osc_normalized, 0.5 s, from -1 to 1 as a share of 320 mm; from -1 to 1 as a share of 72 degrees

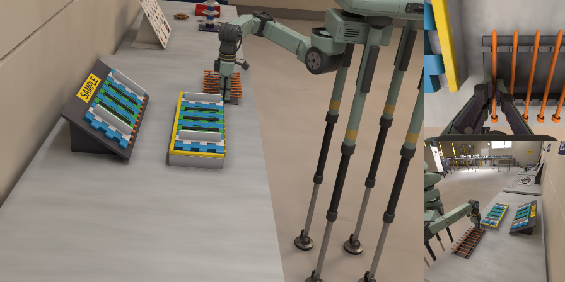R 603 53 30, 0 0 -100, -3 -100 0, 4. Base. Camera 717 1834 769, -4 -88 -47, -100 1 7

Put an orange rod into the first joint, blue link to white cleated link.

[-0.002, 0.002, 0.116, -0.006, 0.000, 0.001, 1.00, 0.000, 0.000, 0.000]
